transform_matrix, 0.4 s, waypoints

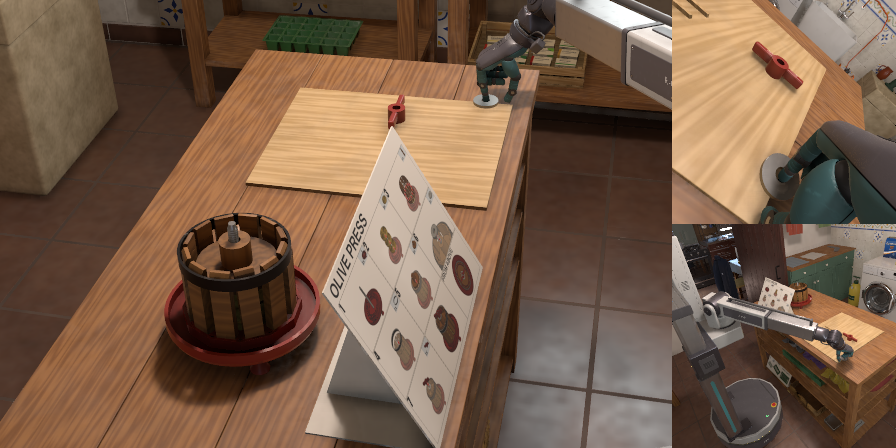R 511 -593 24, -8 0 -100, 100 0 -8, 13, tips 15 25 122, 15 70 123, 6 36 87, -9 31 79, -18 33 70. Base. Camera 286 1400 1137, 23 -78 -58, -97 -25 -5
matrix: -0.001 0.997 -0.083 0.511 1.000 0.001 0.005 -0.593 0.005 -0.083 -0.997 0.024; gripper: 0.013; thumb: 0.015 0.025 0.122; index: 0.015 0.070 0.123; middle: 0.006 0.036 0.087; ring: -0.009 0.031 0.079; little: -0.018 0.033 0.070
base: 0.000 0.000 0.000

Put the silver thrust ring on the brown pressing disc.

matrix: 0.001 0.996 -0.085 0.512 1.000 0.000 0.007 -0.603 0.007 -0.085 -0.996 0.028; gripper: 0.020; thumb: 0.015 0.019 0.122; index: 0.015 0.075 0.123; ring: -0.009 0.031 0.078; little: -0.018 0.033 0.071
